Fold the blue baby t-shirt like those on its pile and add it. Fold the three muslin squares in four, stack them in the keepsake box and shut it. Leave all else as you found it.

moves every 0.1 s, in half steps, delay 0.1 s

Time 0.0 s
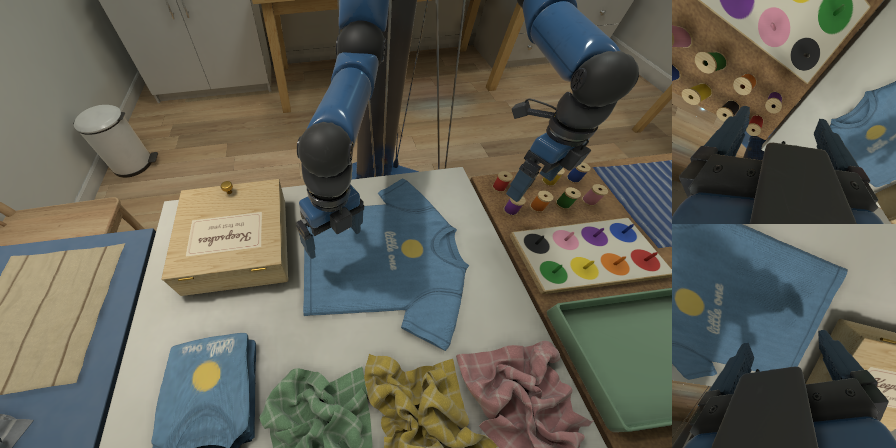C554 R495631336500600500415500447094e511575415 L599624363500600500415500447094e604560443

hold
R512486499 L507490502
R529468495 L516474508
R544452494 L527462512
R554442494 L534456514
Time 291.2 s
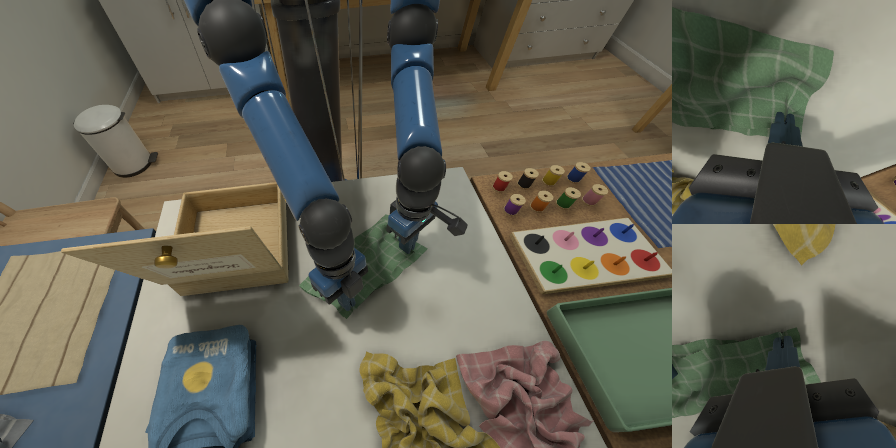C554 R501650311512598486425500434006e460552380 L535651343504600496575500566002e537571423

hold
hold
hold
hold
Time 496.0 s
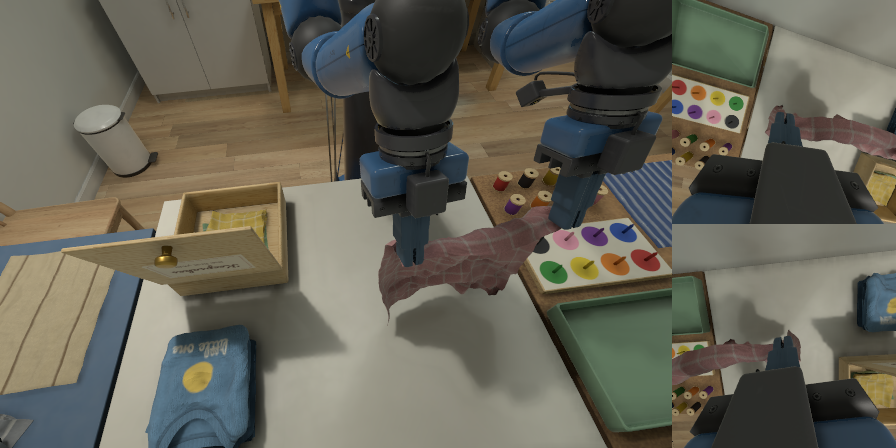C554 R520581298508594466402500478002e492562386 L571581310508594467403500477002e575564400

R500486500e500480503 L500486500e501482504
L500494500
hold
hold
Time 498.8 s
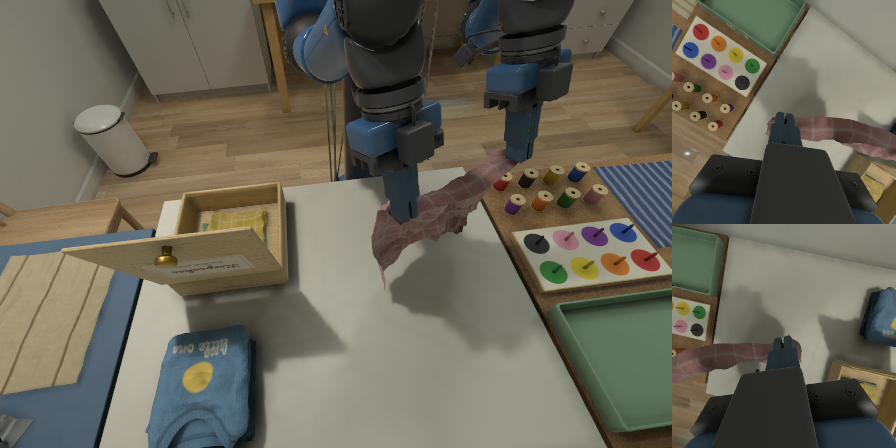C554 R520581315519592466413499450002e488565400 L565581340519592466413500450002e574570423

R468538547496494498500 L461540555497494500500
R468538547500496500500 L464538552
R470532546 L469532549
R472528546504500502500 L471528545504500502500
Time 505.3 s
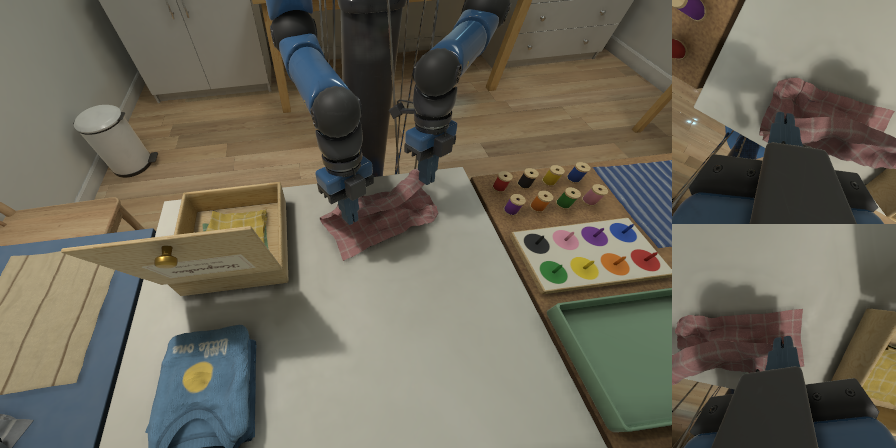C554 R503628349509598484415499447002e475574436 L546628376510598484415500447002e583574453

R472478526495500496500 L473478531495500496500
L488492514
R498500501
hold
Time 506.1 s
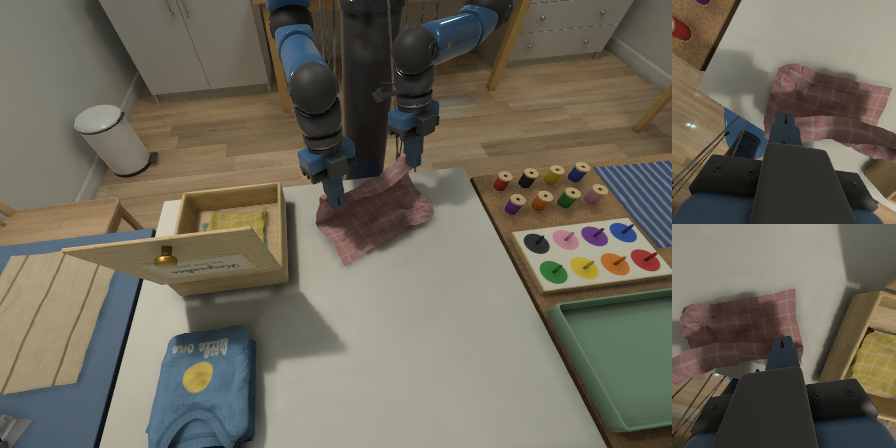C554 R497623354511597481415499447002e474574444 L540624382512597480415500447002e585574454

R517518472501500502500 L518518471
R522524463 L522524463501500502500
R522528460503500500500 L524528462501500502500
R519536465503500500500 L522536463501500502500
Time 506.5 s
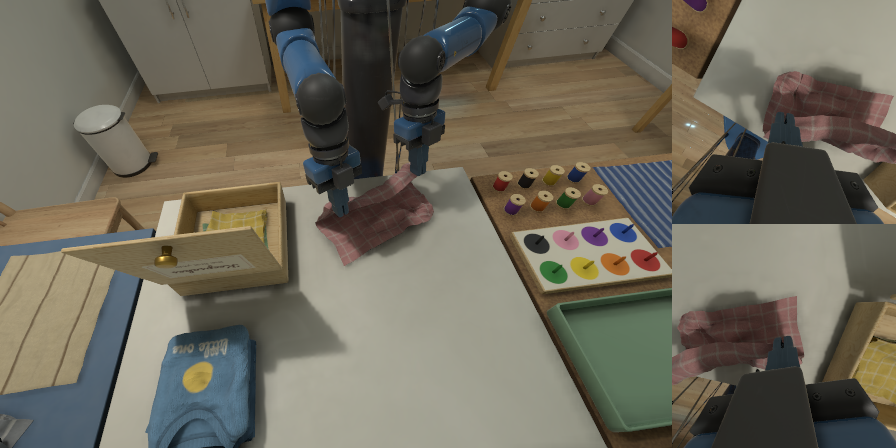C554 R500627350511598481415499447002e475574438 L543627377511598481415500448002e584574453

R518542471504500502500 L519542468504500502500
R516544475504500502500 L515544473504500502500
R513544477502500503500 L515546476504500502500
R511544481502500503500 L514544482
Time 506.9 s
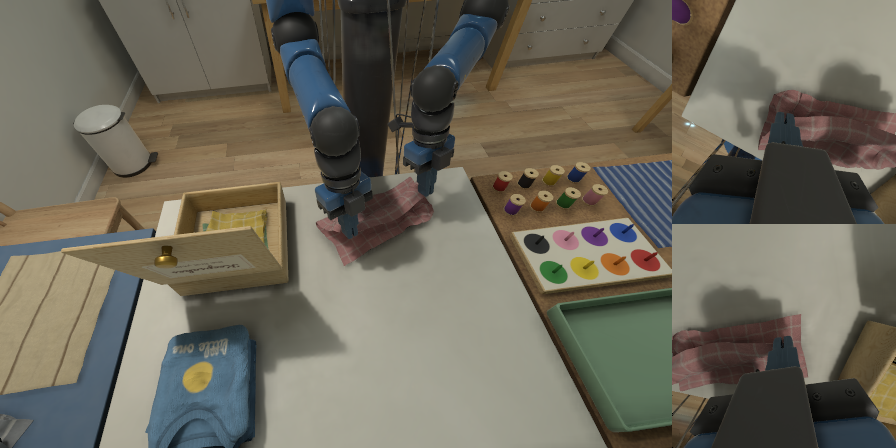C554 R504636343510598484415500447002e477574429 L548636370510598484415500448002e581574449

R510538487504500502500 L509538486502500503500
R506532491504500502500 L506532491502500503500
R504528495 L504526495504500502500
R502524499501500502500 L503524498
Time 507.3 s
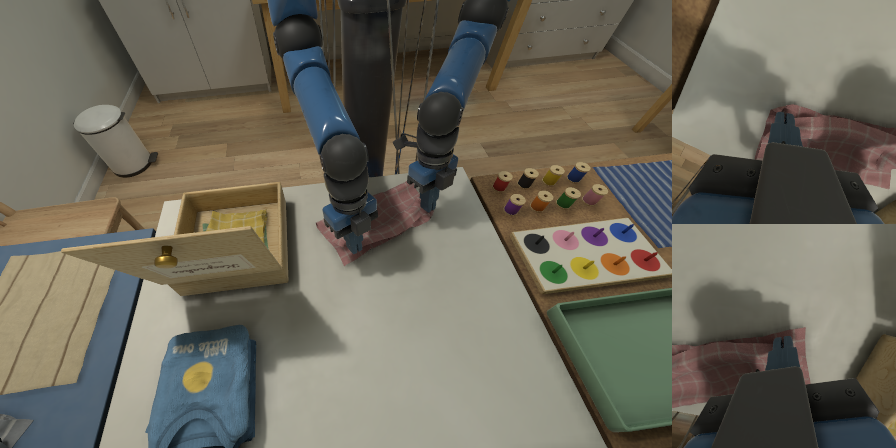C554 R506645339508599487415499447002e479573423 L550645366508599487415500448002e580574445

R502520499 L500522500
R500516500 L498516501
R500512500500500500507 L500510500500500500510
R497506500 L501506502500500500507
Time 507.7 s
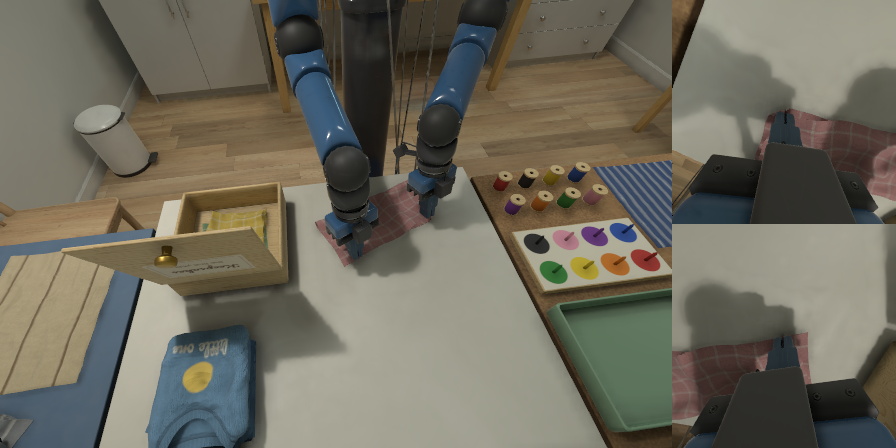C554 R506649339507599488415499447002e480573421 L550649366508599488415500448002e579574444

R496502498500500500512 L502502503500500500513
R495502496 L505502504
R494500495500500500520 L508502504500500500514
R492500496 L509500506
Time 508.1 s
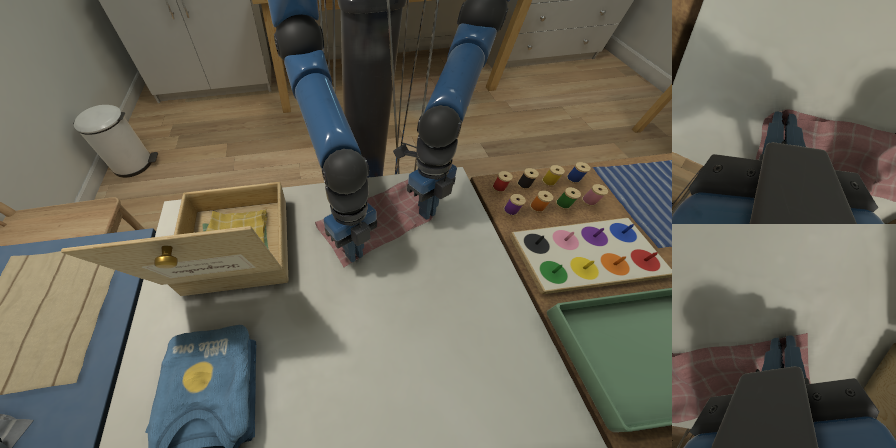C554 R505650338507599488415499447014e480572420 L551650366508599488415500448011e579574444

R492502496500500500507 L510502507500500500507
R491500494 L510502507
R492500496 L509500506
R492500496 L508500504
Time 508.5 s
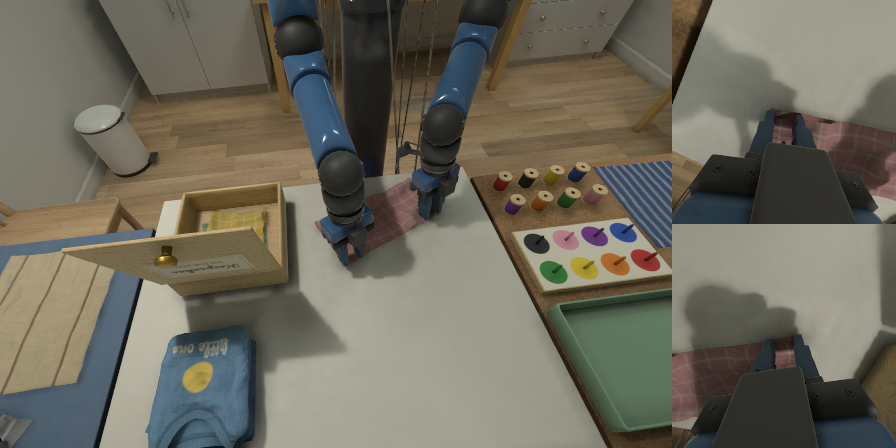C554 R504650337507599488415499447029e480572420 L553650367508599488415500448028e580574446

R495498496 L505498504
R498482497 L503484500
R500466497500500500503 L503466498500500500503
R502456496500500500503 L502456499
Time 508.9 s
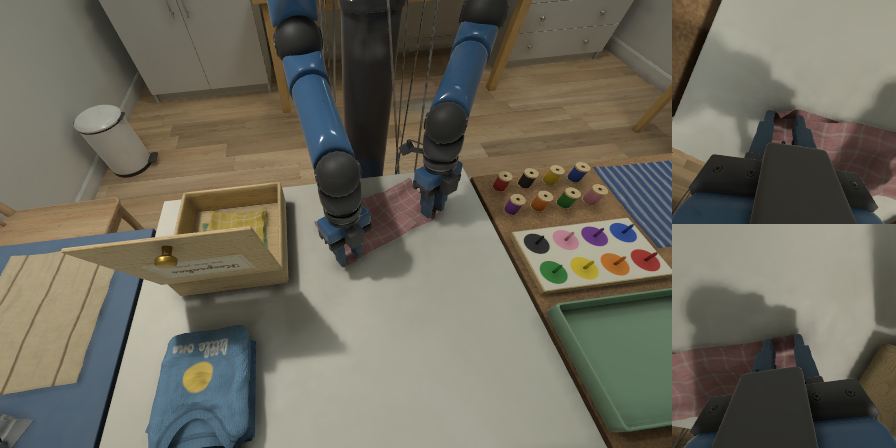C554 R503650337507599488415499447029e479572420 L554650368508599488415500448029e581574447

R503454498500500500503 L502456499
R502470499500500500503 L500472497
R500492500500500500503 L499490498
hold
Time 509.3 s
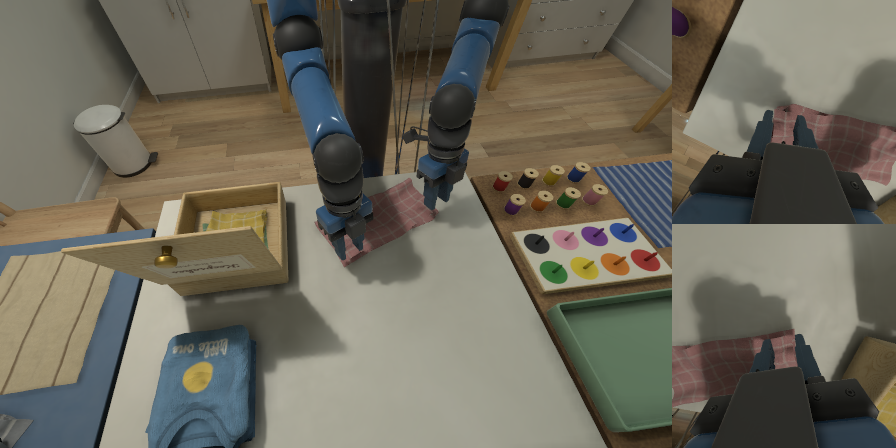C554 R503640336507599488415499447032e479573420 L554641368508599488415500448032e581574448

L500500500
hold
hold
R500494513503500500500 L499494498503528500500
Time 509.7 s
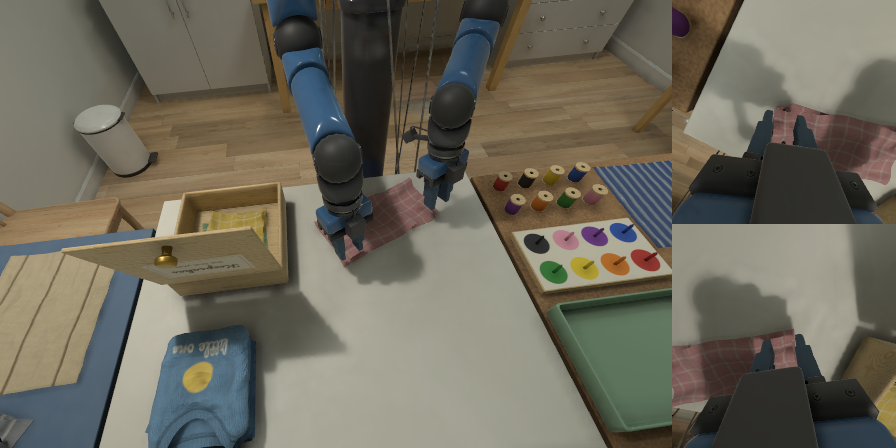C554 R503640336507599488415499447032e479573420 L554640368508599488415500448032e581574448

R498488527505500504500 L498490494508558501500
R497484535505500504500 L497486492510568500500
R498482540505502504503 L496484491510568500500
R497484542507502502500 L496482491510568500500
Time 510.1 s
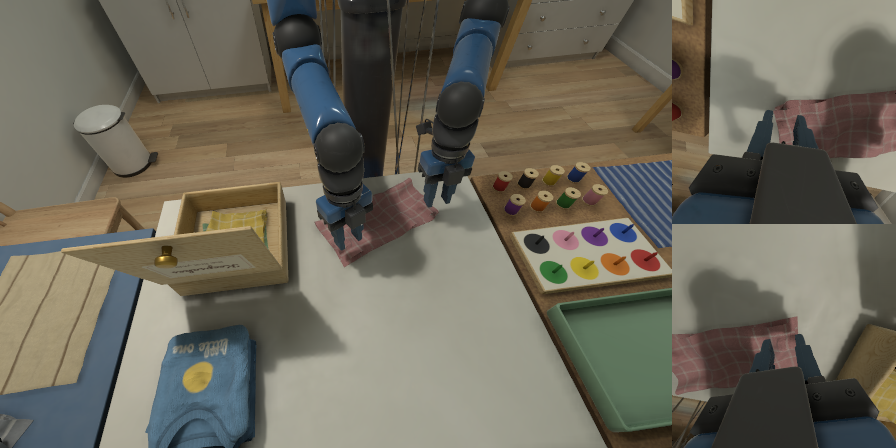C554 R502638342505599491415499447032e479573424 L554638366503600491401502486032e580574446

R497486542507502502504 L496484491510568500503
R498488544505502504500 L496488491510568500500
R500492543505500504500 L493490490508570501500
R500496543504500502500 L493494488506572501500
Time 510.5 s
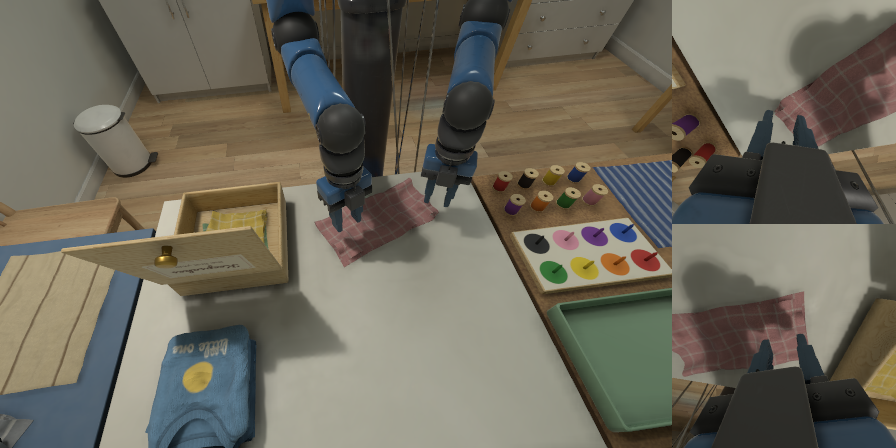C554 R502635352502600495414500449036e477574430 L553635364500600498407501537032e579574442

R502500546 L491496484502572499500
R505500549 L489496483500574500500
R509500551500500500503 L488496481500574500500
R512502549 L485498481500574500500
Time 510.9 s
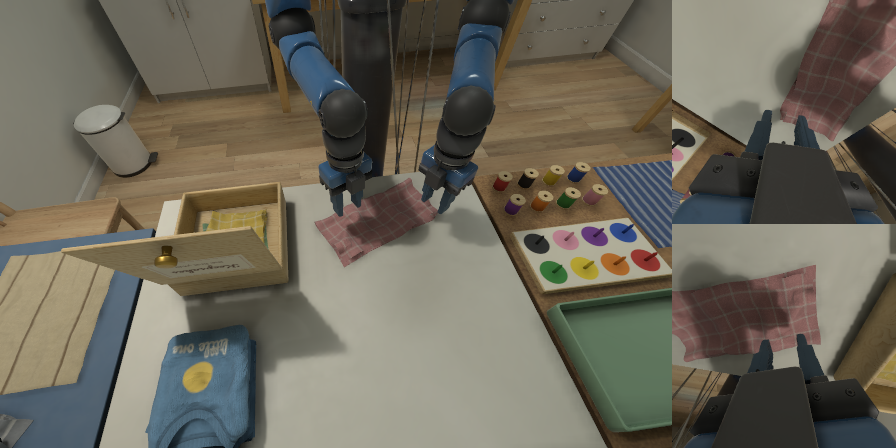C554 R503634362502600496414500449036e475574438 L551634361499600500441500581035e577573437

R514504545500500500504 L484500482500574500503
R514502537 L483498481500574500500
R515502529 L481498482500574500504
R516506521 L475502484500570503500
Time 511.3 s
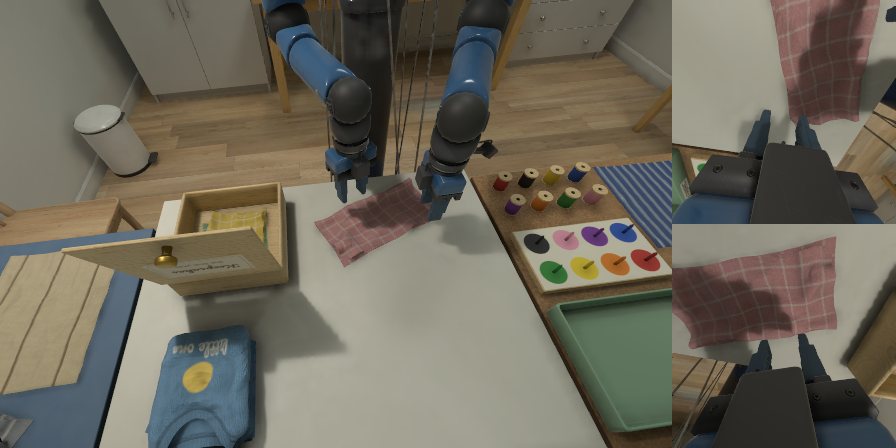C554 R506635371501600496414499449040e471574445 L547634356500600501493499600039e575572432

R518508517 L469508486500566503500
R518512514 L463514485501564502500
R520514513 L459518486502564503500
R520514510499500498500 L456518486501564504500
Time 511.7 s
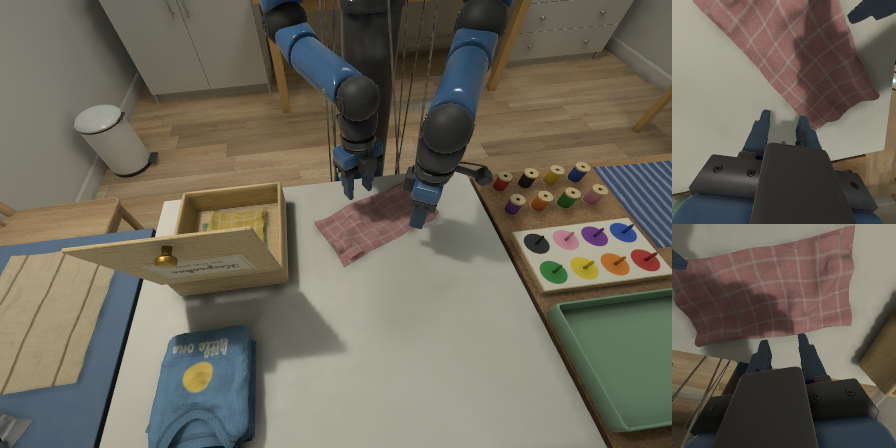C554 R509637375502600496414499449040e470574447 L540636353499600502542499591039e572570426

R519514508499500498503 L457518487501564504503
R516514508 L464518490502564503500
R514510505 L471514492502560503500
L484506495500536503500
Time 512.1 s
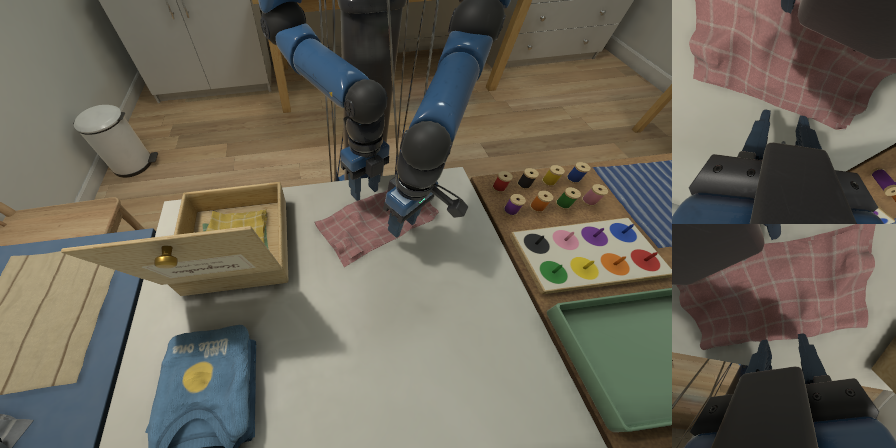C554 R513640376502600495414499449041e469574446 L531641350497600505580499560039e567567419

R501500502 L496500498498512501500
hold
hold
hold
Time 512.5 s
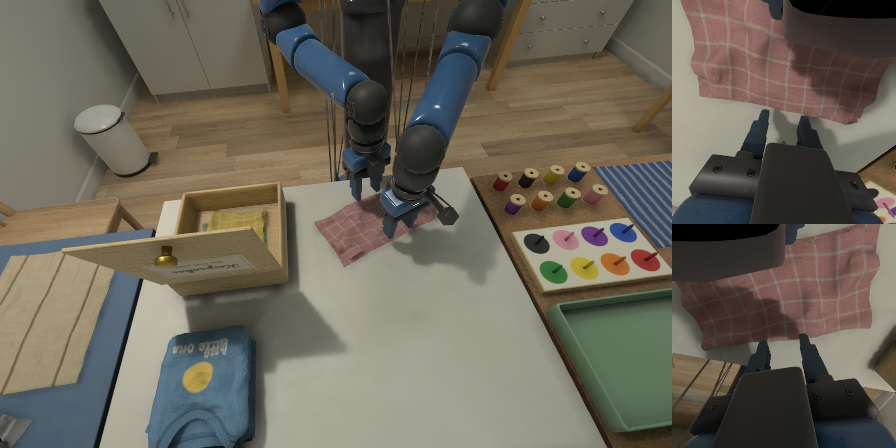C554 R514641377502600495414500449043e469574446 L530641350497600505586500551042e566567418

R500500500
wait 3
R500510500 L500512503
R498522501 L501524504
R498528501 L501530504
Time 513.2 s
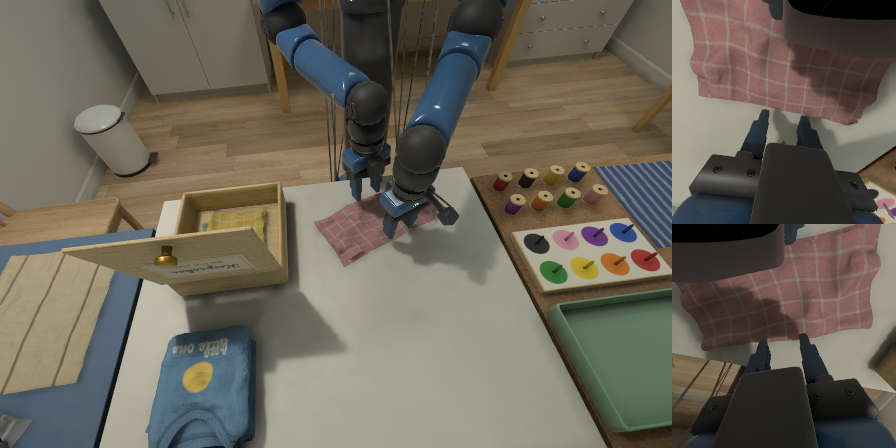C554 R514642377502600495414500449043e469574446 L530642350497600505586500551042e566567418

R500528500 L501528502
R500526500 L501526502
R501522502 L501522502
R501518502 L500516500
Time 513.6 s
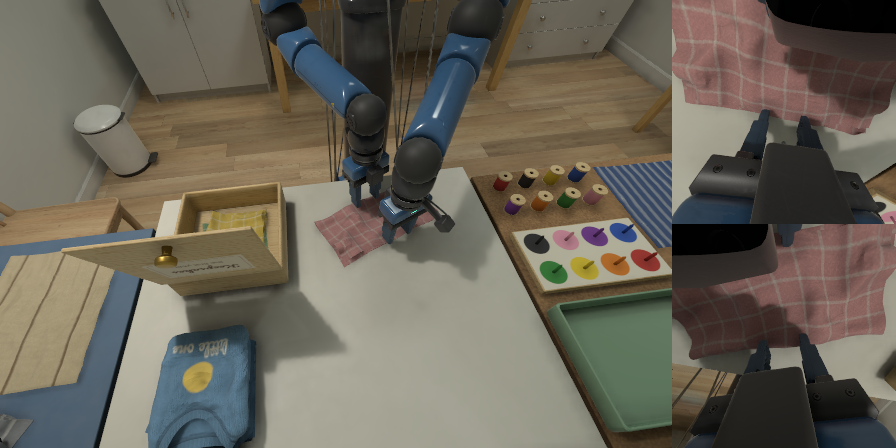C554 R514647377502600495414500449043e470574445 L530648351497600505586500551042e565566417

R500512500499500498497 L500510500
R500506500499500498509
hold
hold
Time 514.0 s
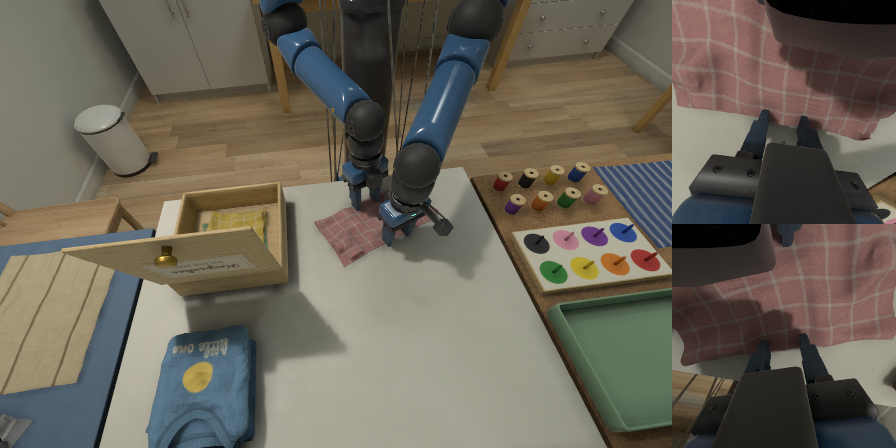C554 R514651377503600495414500449042e470574445 L530651351497600505586500551042e565566416

R500500500500500500490 L500502500500500500490
R499500498500500500490 L500502500500500500490
R499502498500500500490 L500502500500500500490
L500502500500500500490
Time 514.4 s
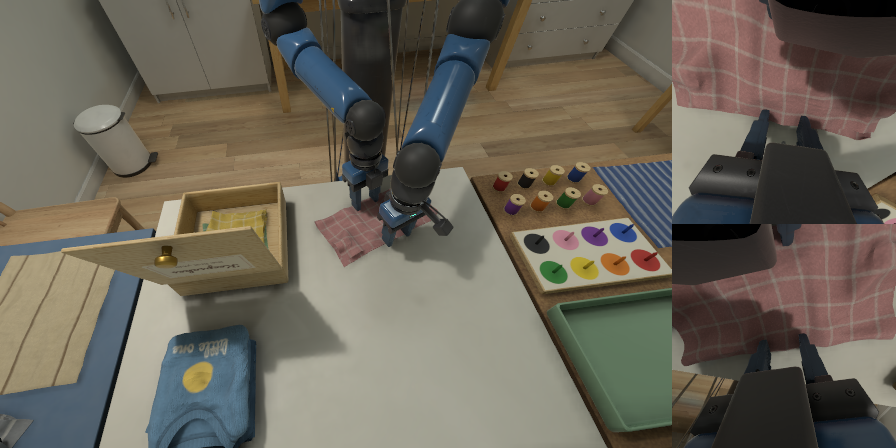C554 R514651377503600495414500449042e470574445 L530651351497600505586500551035e565566416

R500500500500500500490 L500502500500500500490
R500500500500500500490 L500502500500500500490
R500502500500500500490 L500502500500500500490
R500502500500500500490 L500502500500500500490
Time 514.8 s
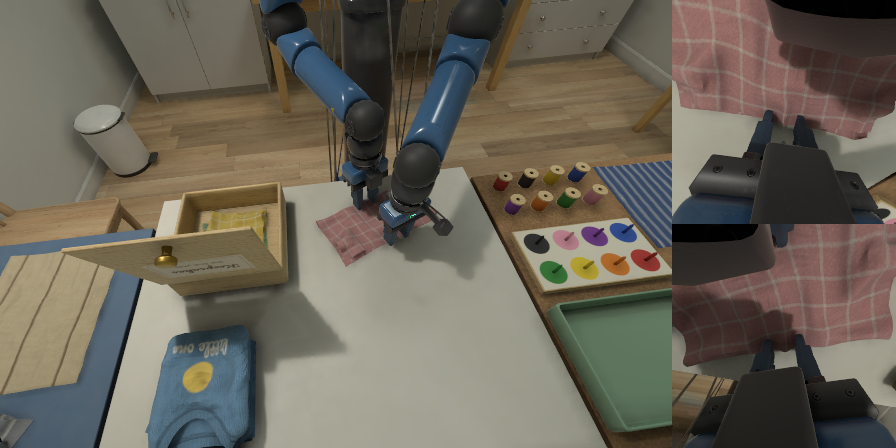C554 R514651377503600495414500449027e470574445 L530651351497600505586500551028e565566416

R500500500501500502490 L500502500500500500490
R500500500501500502490 L500502500500500500490
R500502500500500500490 L500502500500500500490
R500502500500500500494 L501502502500500500493
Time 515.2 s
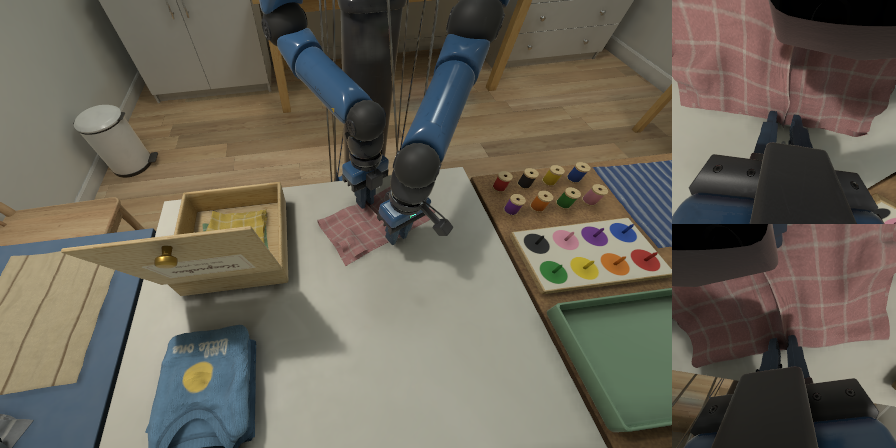C554 R514651377502600495414500449012e470574445 L530651351497600505586500551014e565566416

R500500500500500500494 L501502502500500500494
L500502500500500500494
L500502500501500502494
hold
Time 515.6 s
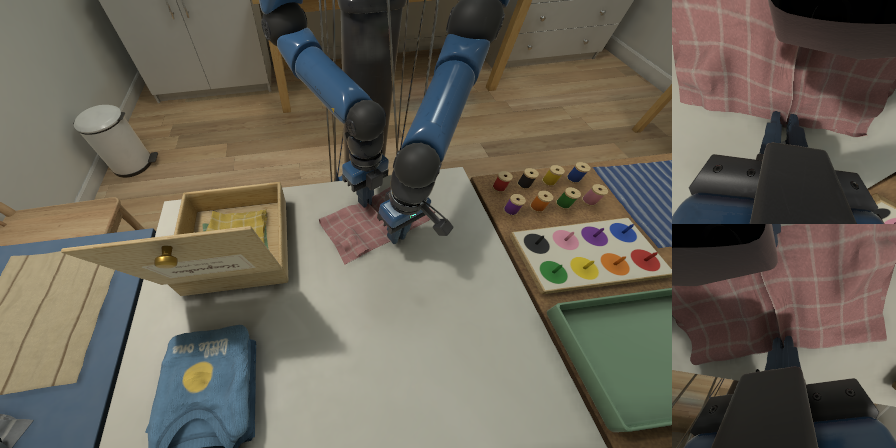C554 R514651377502600495414500449003e470574445 L530651351497600504586500551012e565566416

L501502502500500500495
hold
hold
hold
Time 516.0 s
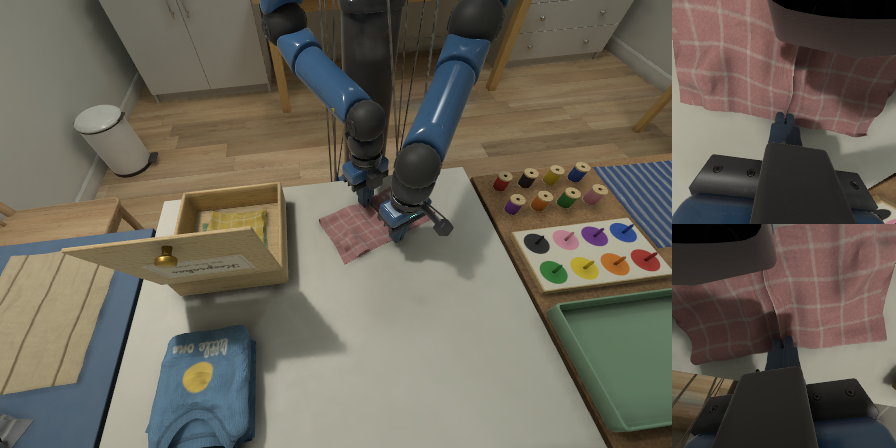C554 R514651377502600495414500449003e470574445 L530651351497600505586500551002e565566416

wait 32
L500494503
L498488504
L495490506
L494496512
L491500514
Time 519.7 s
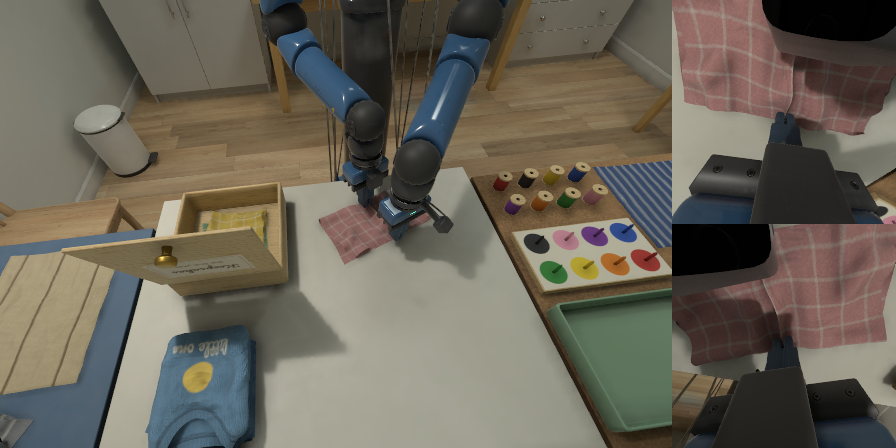C554 R514651377502600495414500449003e470574445 L530649351497600505586500551002e565566417

L493500513
L495502506
L498506501
L502508499
